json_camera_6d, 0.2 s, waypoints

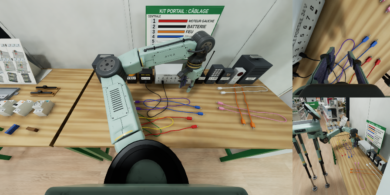R 231 -62 572, 7 60 80, 50 67 -55, 38. Base. Head 0 50. Camera 510, 0 -64 -77
{"arm": {"position": [0.231, -0.062, 0.572], "rotation": [0.861, -0.441, 0.252, 0.503, 0.670, -0.546], "gripper": 0.038}, "base": [0.000, 0.000, 0.000], "head": [0.001, 0.878]}

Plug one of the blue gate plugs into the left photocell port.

{"arm": {"position": [0.257, -0.033, 0.568], "rotation": [0.955, -0.274, 0.118, 0.287, 0.737, -0.612], "gripper": 0.038}, "base": [0.000, 0.000, 0.000], "head": [0.001, 0.878]}
